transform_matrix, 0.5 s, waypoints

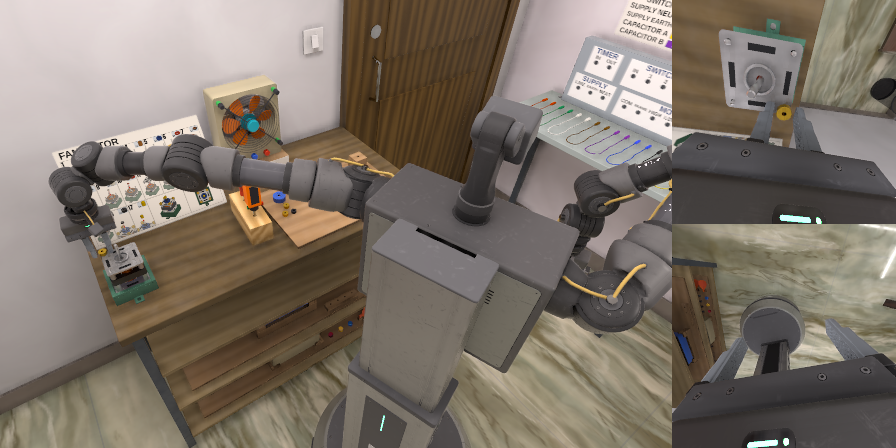R 342 -180 914, 0 0 -100, 0 -100 0, 110. L -306 801 945, 0 0 -100, -91 41 0, 28. Base. Camera -587 -133 1762, 61 42 -67, 58 -81 2
right matrix: 1.000 0.000 0.001 0.342 0.000 -1.000 0.002 -0.180 0.001 -0.002 -1.000 0.914; gripper: 0.110
left matrix: -0.412 -0.911 -0.003 -0.306 -0.911 0.412 0.004 0.801 -0.003 0.005 -1.000 0.945; gripper: 0.028
base: 0.000 0.000 0.000

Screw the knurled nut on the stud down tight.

right matrix: 1.000 0.000 0.001 0.342 0.000 -1.000 0.003 -0.180 0.001 -0.003 -1.000 0.914
left matrix: 0.306 -0.952 0.003 -0.306 -0.952 -0.306 0.003 0.802 -0.002 -0.004 -1.000 0.945; gripper: 0.010
